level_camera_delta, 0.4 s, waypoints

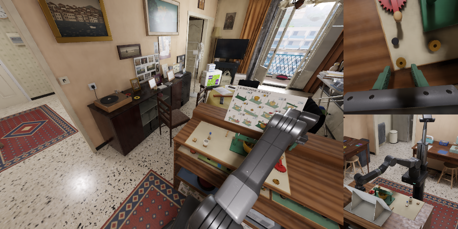R 755 620 521, -1 100 0, -75 -1 66, 46. Base. Camera 687, 0 57 82, 100 0 0

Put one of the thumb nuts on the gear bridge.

R498540500500500500500 B500500500
